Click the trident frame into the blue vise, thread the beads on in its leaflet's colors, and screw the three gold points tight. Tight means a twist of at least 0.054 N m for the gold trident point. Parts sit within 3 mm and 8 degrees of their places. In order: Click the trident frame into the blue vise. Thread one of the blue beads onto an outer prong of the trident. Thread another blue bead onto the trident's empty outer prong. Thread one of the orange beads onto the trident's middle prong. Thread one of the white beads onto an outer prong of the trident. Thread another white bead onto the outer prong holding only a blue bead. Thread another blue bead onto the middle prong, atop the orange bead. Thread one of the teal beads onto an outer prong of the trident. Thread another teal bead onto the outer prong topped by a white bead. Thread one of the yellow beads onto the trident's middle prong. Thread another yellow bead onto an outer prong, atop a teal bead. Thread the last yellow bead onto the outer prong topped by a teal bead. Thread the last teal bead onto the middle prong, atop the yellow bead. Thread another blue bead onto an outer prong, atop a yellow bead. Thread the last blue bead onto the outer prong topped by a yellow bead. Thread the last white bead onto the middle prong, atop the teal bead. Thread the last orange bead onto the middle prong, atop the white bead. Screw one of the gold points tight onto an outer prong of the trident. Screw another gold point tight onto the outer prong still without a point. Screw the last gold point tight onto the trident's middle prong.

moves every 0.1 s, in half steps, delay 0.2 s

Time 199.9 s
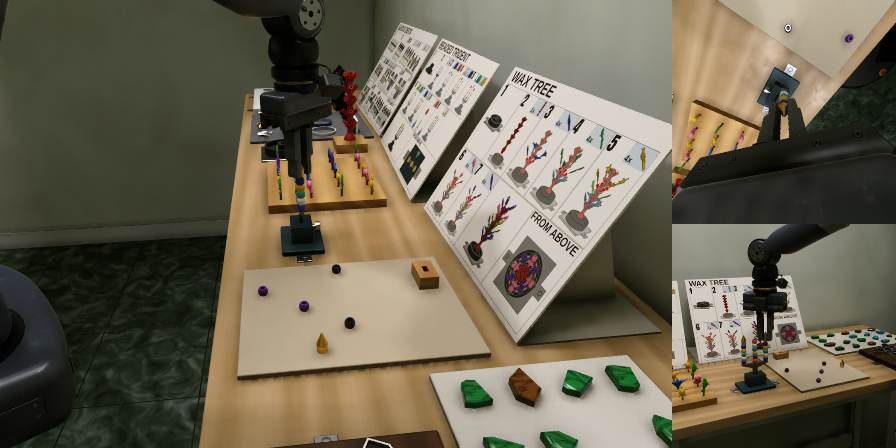C525 R486570447501600500433501426013e433469397

R500502498502612500500
R500502498500612500500
R500502498500610500500
R500502498500602498500
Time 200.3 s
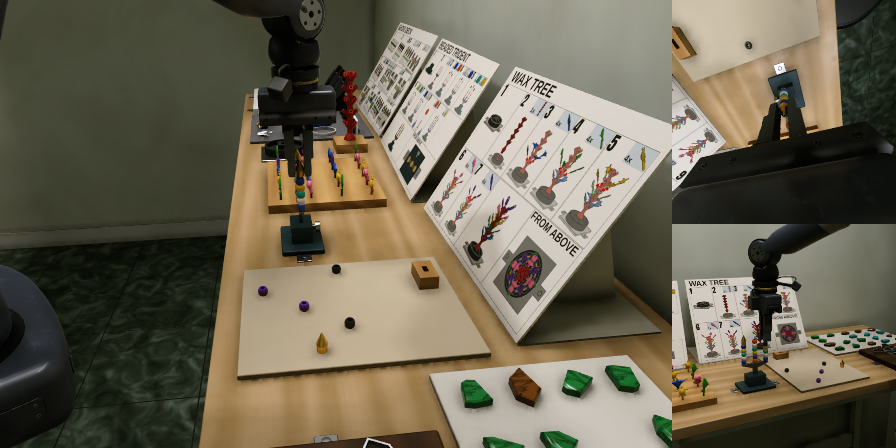C525 R486570447500600501400500501013e433469397

R500502498500566500500
R500502498500524500500
hold
hold
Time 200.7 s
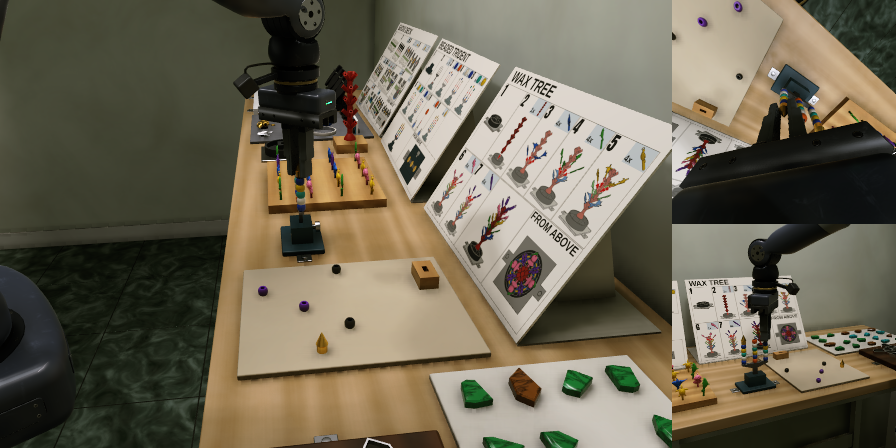C525 R486570447501600501417500556013e433469397

R500498498
R500496498
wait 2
R500496498500500500510
R500496498500500500507
hold
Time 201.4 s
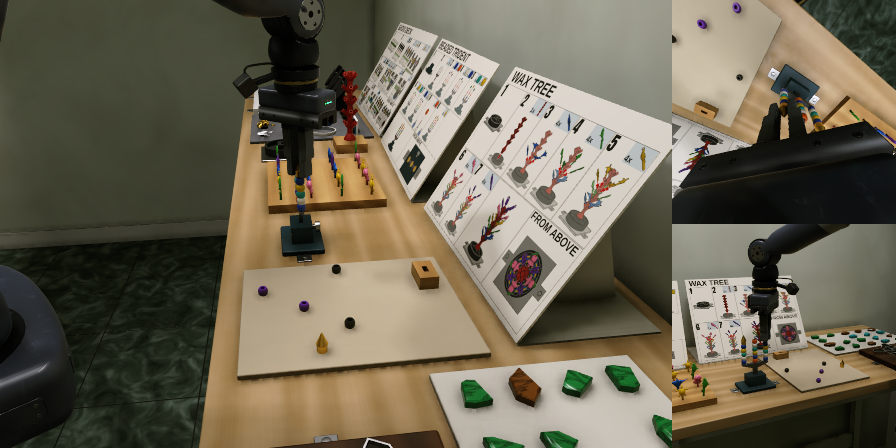C525 R486570447501600501418500557014e433469397

hold
R500498498500476500500
R500498498500430500500
R498500498500400500500
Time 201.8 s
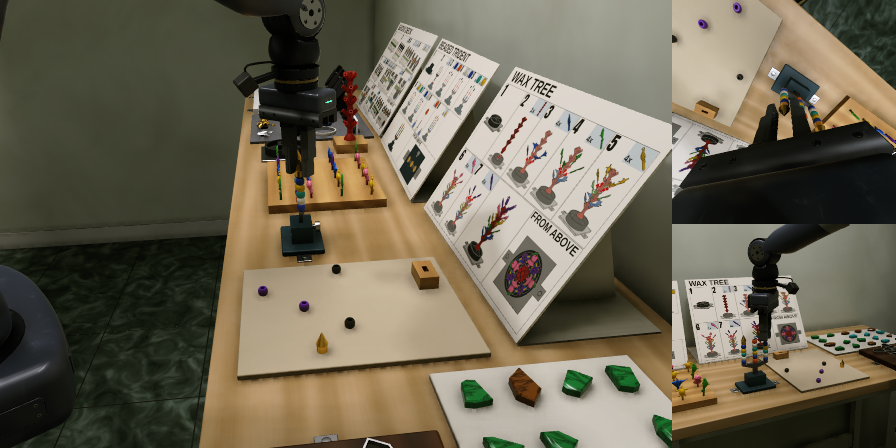C525 R487570447501600501416500555020e433469397

R498500498500392500500
R500498498500390500500
R500498498500390500500
R500500498500390500500
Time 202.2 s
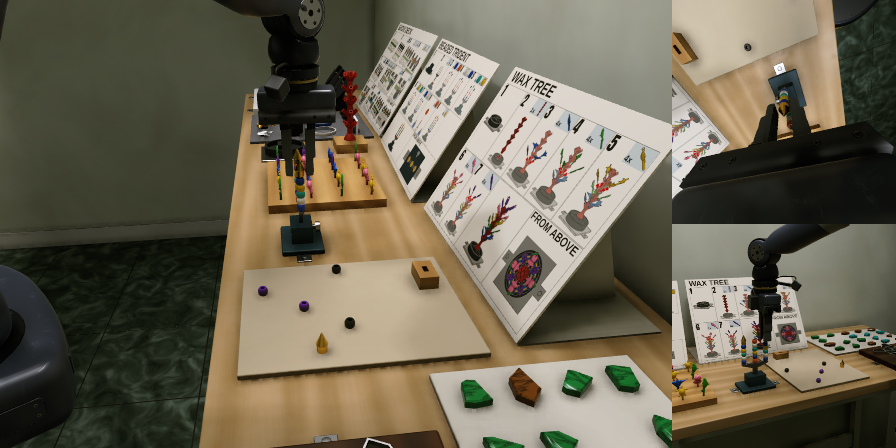C525 R486570447501600500401501484020e433469397

R498500498500392500500
R498500498500388500500
R500498498500390500500
R500498498500390500500
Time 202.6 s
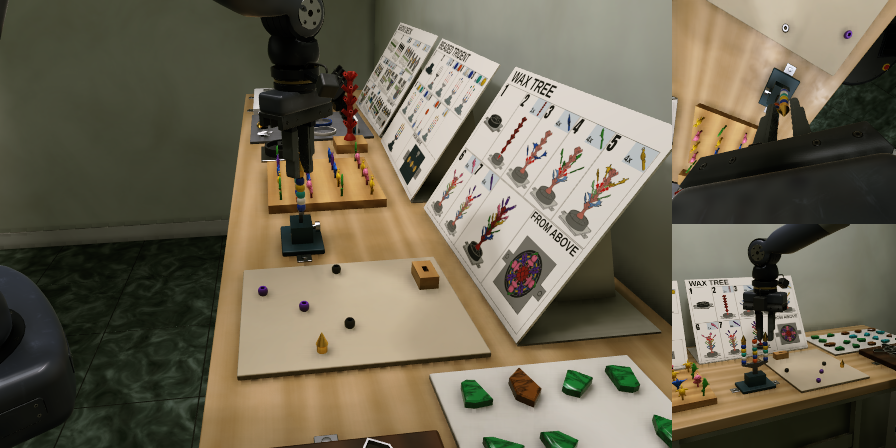C525 R486570447501600501445501416020e433469397

R500498498500390500500
R500500498500390500500
R500500498500390500500
R498500498498390500500
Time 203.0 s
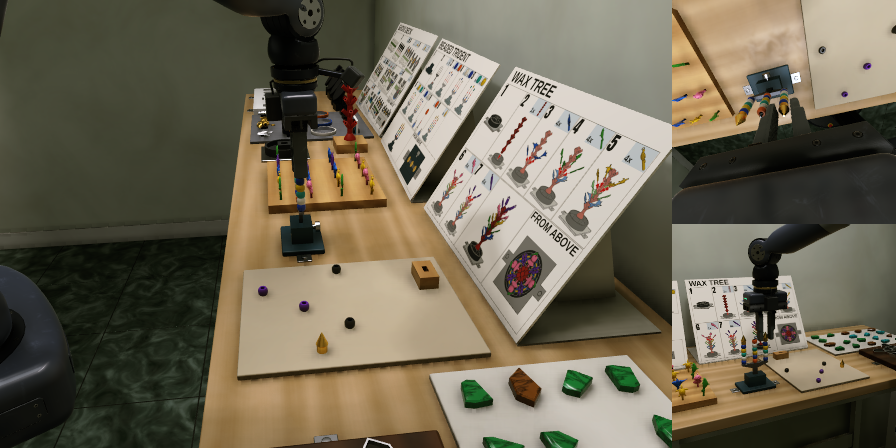C525 R487570447501600501525501403020e433469397

R498498498498390500500
R500498498500390500500
R500500498500390500500
R500500498500390500500
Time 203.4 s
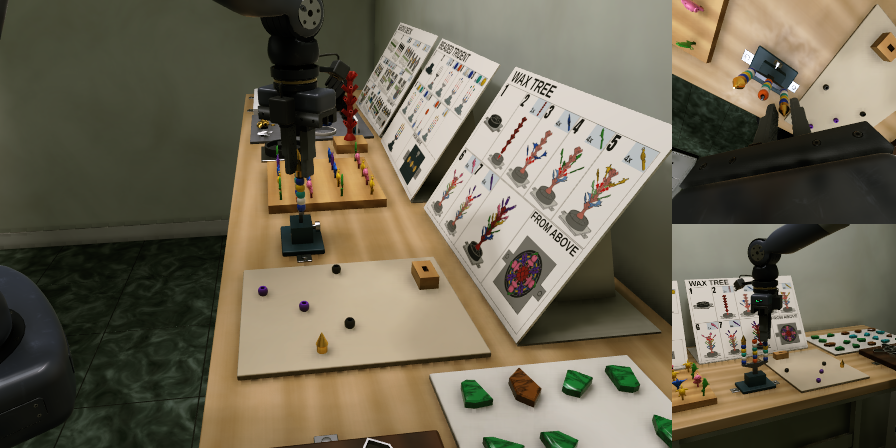C525 R486570447501600500589499454020e433469397

R500498498500390500500
R500498498500390500500
R498498498500388500500
R498500498500392500500
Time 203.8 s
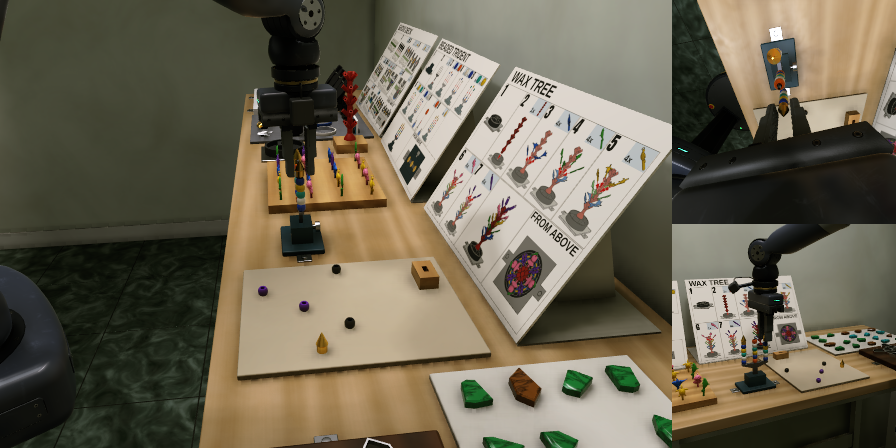C525 R487570447501600501593499536020e433469397

R500500498500392500500
R500500498500390500500
R500498498500390500500
R498498498500390500500
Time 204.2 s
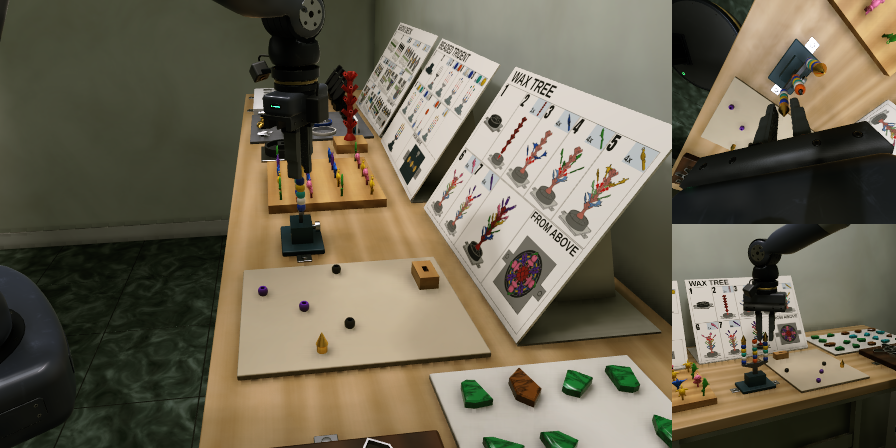C525 R487570447501600501536499593020e433469397

R498498498500388500500
R500500498500414500500
R500500498500460500500
hold
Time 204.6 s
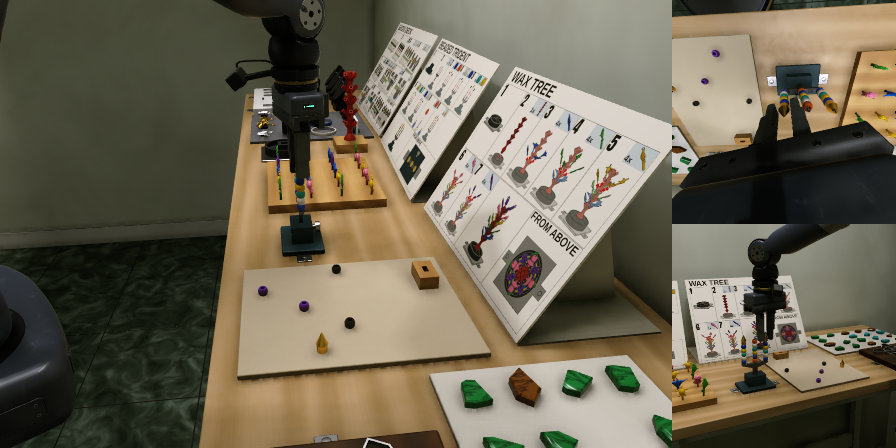C525 R486570447501600500458500591020e433469397

hold
R500498498500502500480
hold
hold
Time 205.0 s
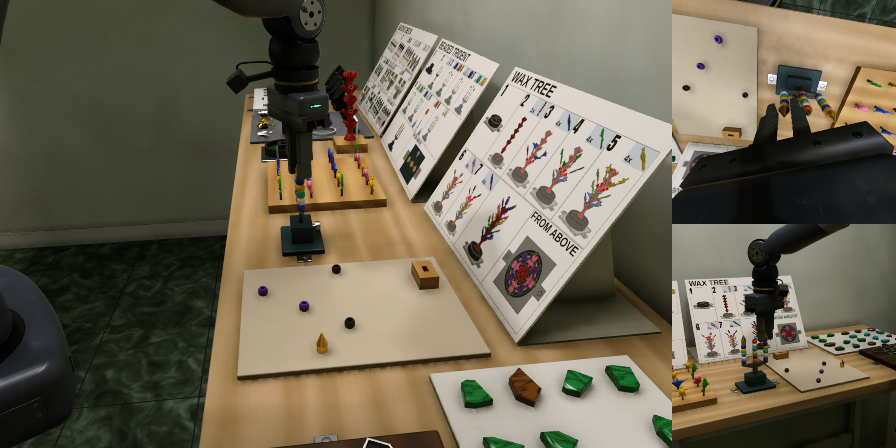C525 R486570447501600500449500586020e433469397

hold
R500498498500508498500
R500498498500546498500
R500498498502586500500
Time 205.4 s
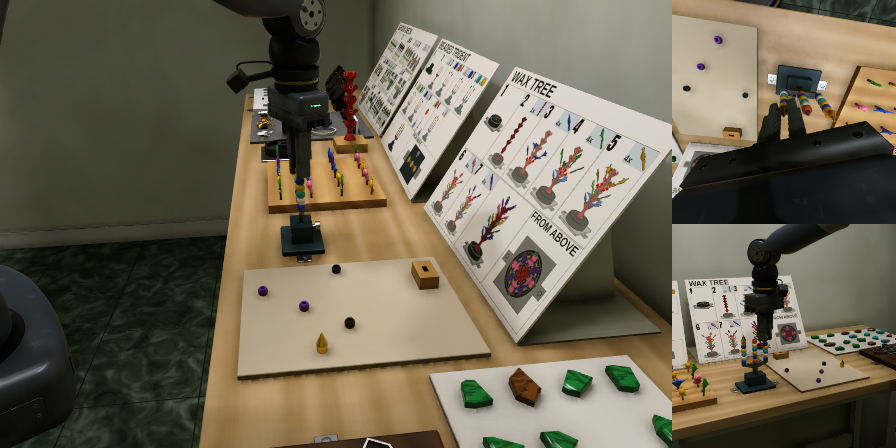C525 R486570447501600500450500586013e433469397

R500498498502606500500
R500498498500610500500
R500498498500610500500
R500498498500610498500
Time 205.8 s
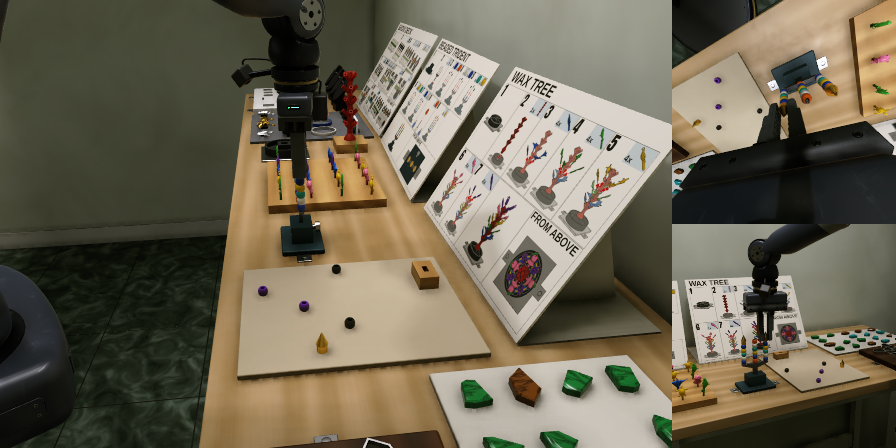C525 R486570447501600500512500599013e433469397

R500498498500610498500
R500498498502610500500
R500498498502610500500
R500498498500610500500
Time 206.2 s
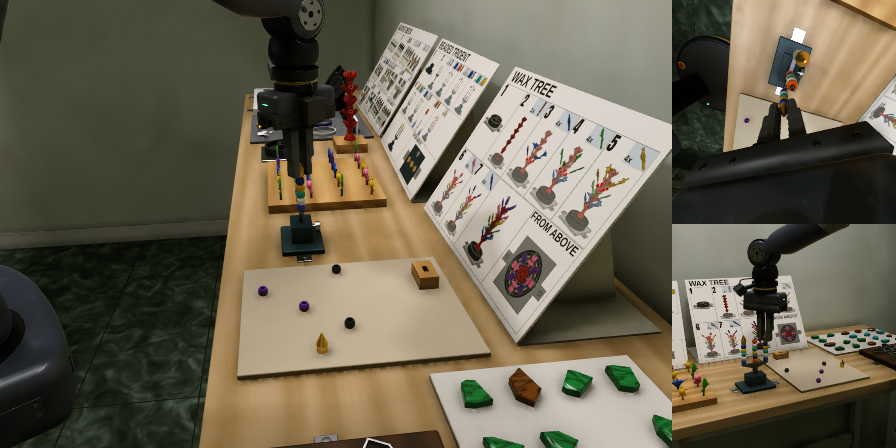C525 R486570447501600500582499558013e433469397

R500498498500610500500
R500498498500610498500
R500498498500610498500
R500498498500610500500
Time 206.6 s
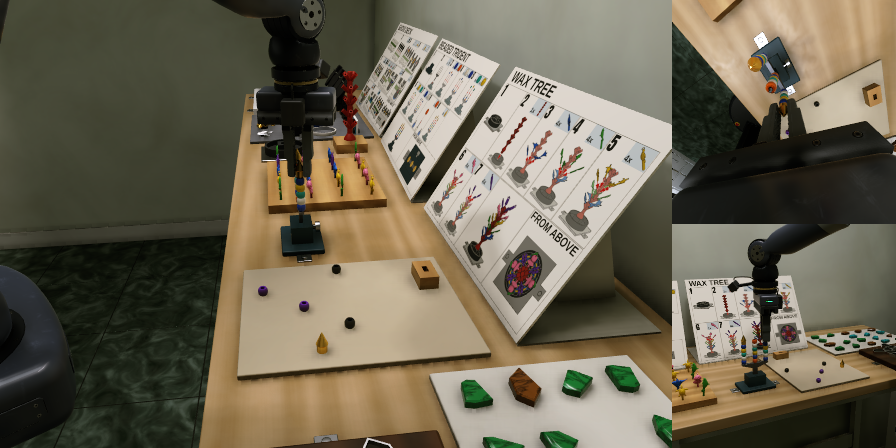C525 R486570447501600500598500478013e433469397

R500498498500610500500
R500498498500612498500
R500498498500610498500
R500498498500608500500
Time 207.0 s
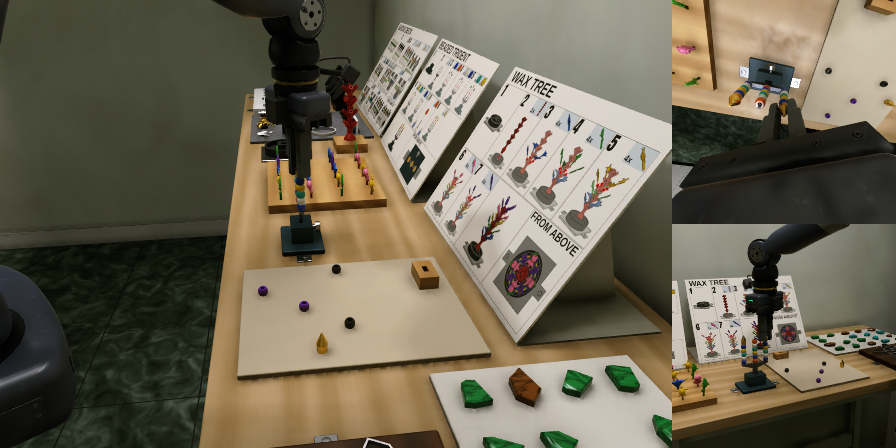C525 R486570447501600500549500413013e433469397

R500498498500610500500
R500498498500612498500
R500498498500610498500
R500498498502610500500
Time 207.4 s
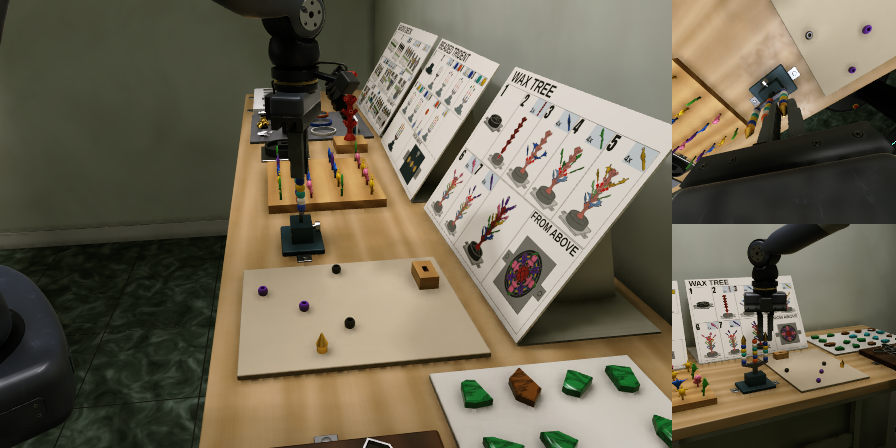C525 R486570447501600500468500405013e433469397

R500498498502612500500
R500498498500608500500
R500498498500608500500
R500498498500610498500
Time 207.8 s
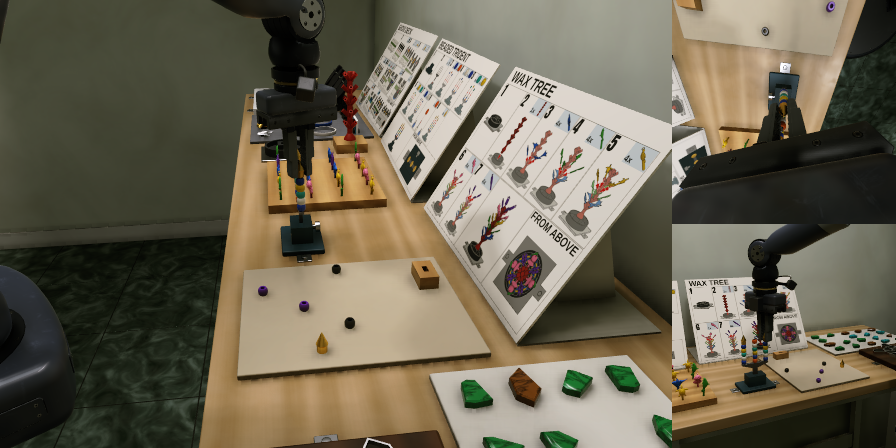C525 R486570447501600501408501460013e433469397

R500498498500610498500
R500498498500604500500
R500498498500564500500
hold
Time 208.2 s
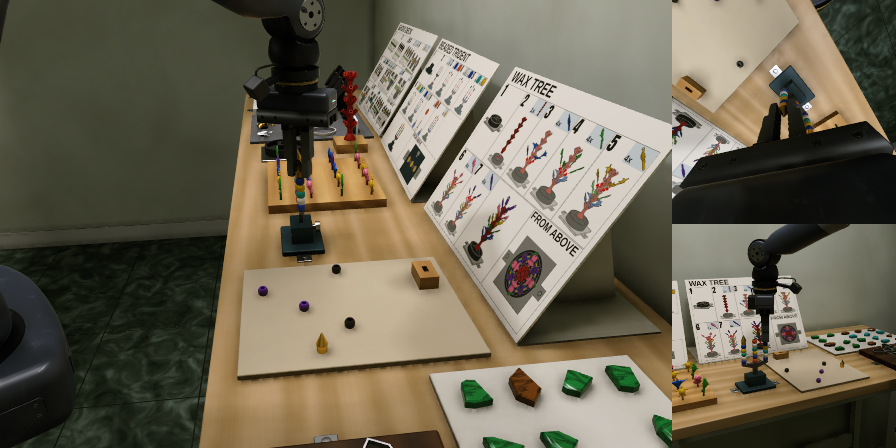C525 R486570447501600501408500540013e433469397

hold
hold
R500498498500500500510
R500498498500500500507
hold
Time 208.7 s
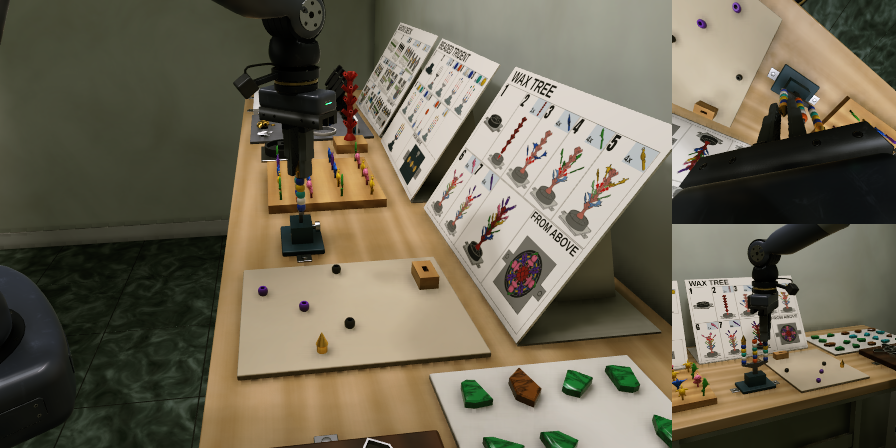C525 R486570447500600501417500556013e433469397

hold
R498500498500476498500
R498500498500432500500
R500498498500400500500
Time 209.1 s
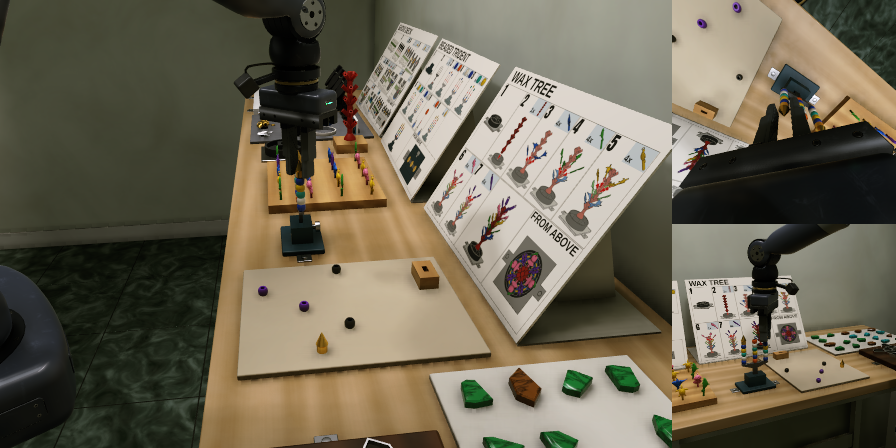C525 R487570447500600500417500556020e433469397

R500498498500392500500
R500498498500388500500
R500498498500390500500
R500500498500390500500
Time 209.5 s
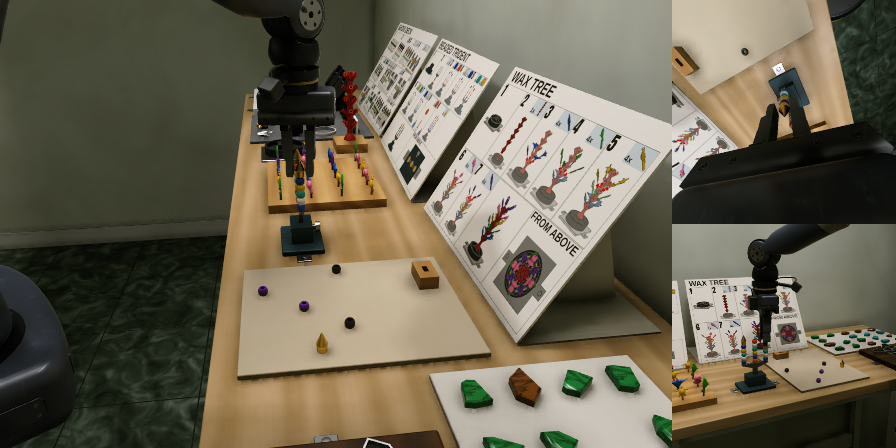C525 R487570447501600500400501495020e433469397

R498500498500390500500
R498498498500390500500
R500498498500390500500
R500498498500390500500
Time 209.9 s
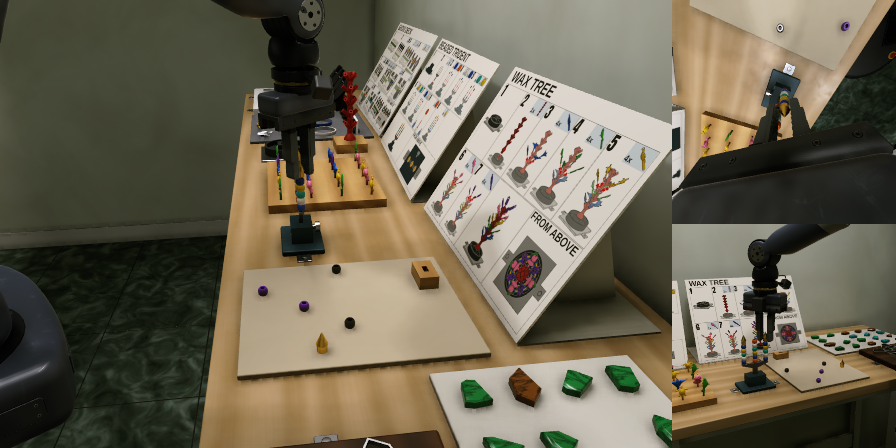C525 R486570447501600500437501422020e433469397

R500500498500390500500
R498498498498390500500
R498498498498392500500
R500498498500392500500
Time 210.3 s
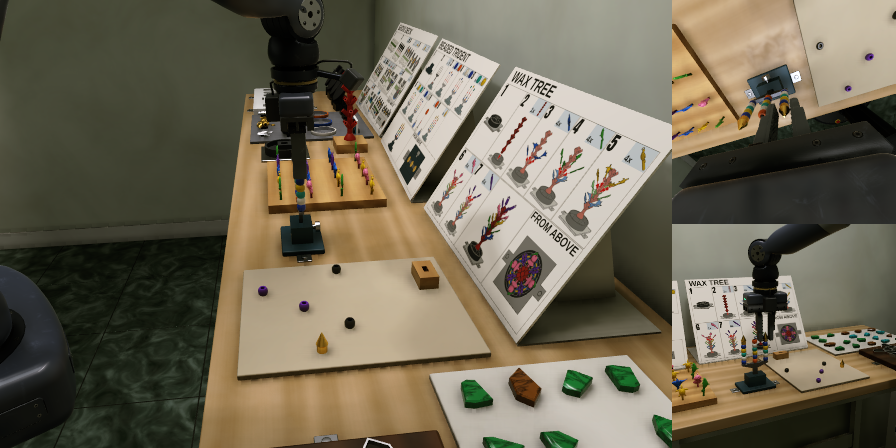C525 R487570447501600501516501401020e433469397

R500500498500390502500
R500500498500388500500
R500498498500388500500
R500498498500390500500
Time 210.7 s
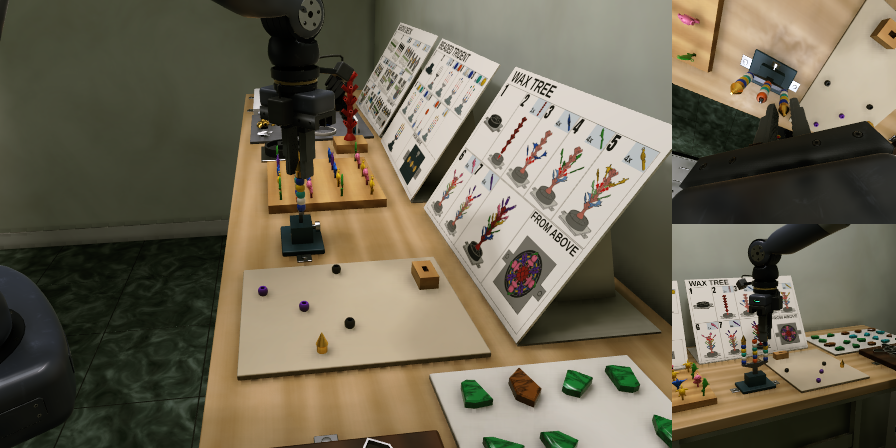C525 R486570447501600501583500445020e433469397

R500500498500392500500
R498498498500390500500
R498498498500388500500
R500498498500390500500
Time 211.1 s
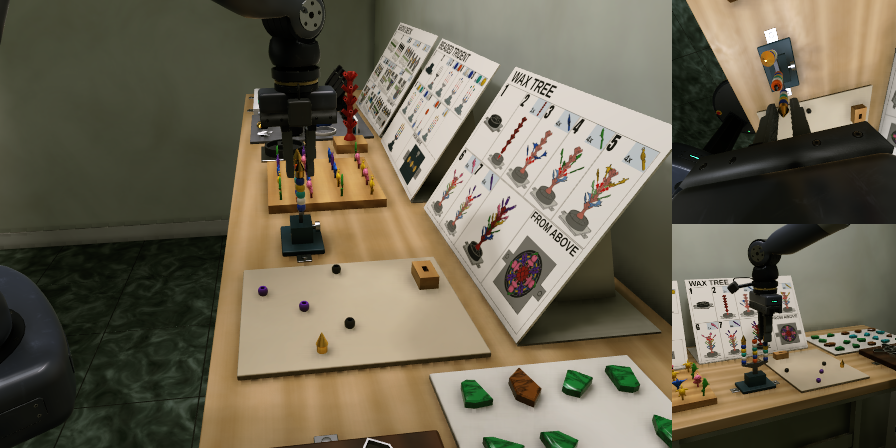C525 R487570447501600501597499525020e433469397

R500498498500390500500
R500498498500390500500
R498500498500390500500
R498500498500388500500
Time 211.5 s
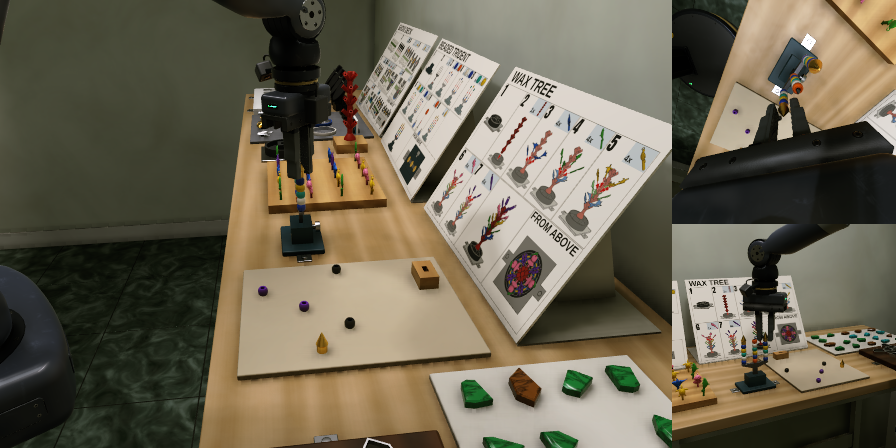C525 R487570447501600501546499589020e433469397

R500498498500390500500
R500498498500414500500
R500498498500460500500
hold
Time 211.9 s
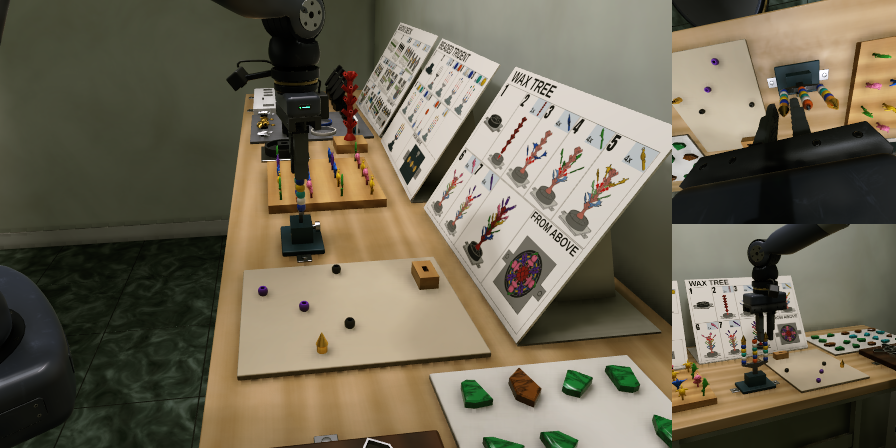C525 R486570447501600500465500594020e433469397

hold
R498500498502500500480
hold
R500498498
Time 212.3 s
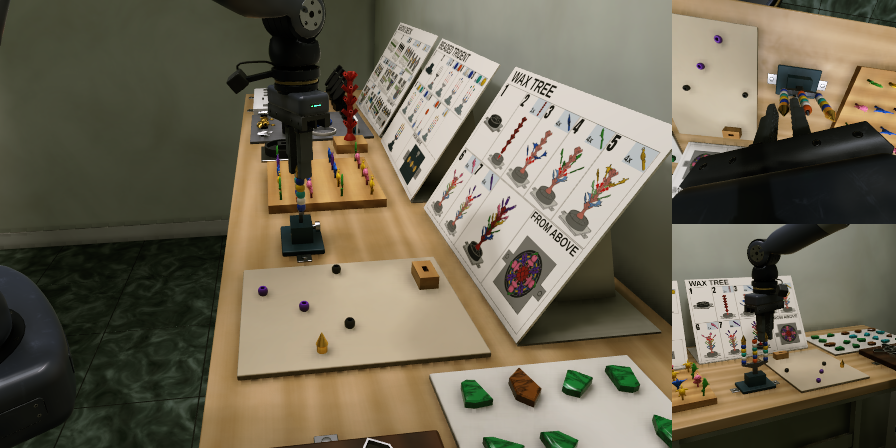C525 R487570447501600500449500586020e433469397

hold
R500498498500508500500
R500498498500548500500
R500498498500588500500
